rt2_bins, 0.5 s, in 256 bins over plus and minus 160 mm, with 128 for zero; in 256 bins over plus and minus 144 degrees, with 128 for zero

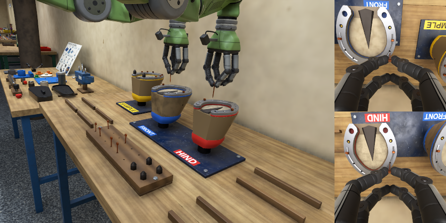R 615 -63 203, 0 0 -100, 0 100 0, 1, tips 19 -9 147, 18 8 147, -18 5 146, -18 -6 145. L 616 157 202, 0 0 -100, 0 100 0, 1, tips 18 7 146, 18 -10 146, -18 -5 146, -18 6 145. Base. Camera 58 -527 346, 58 74 -33, 80 -60 6

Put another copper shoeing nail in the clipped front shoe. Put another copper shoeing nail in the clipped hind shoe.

0 128 129 123 128 128 128 255 128 128 128 128 128 128 128 128 128 128 128 128 126 128 123 128 128 128 255 128 128 128 128 128 128 128 128 128 128 128 128 128 128 128
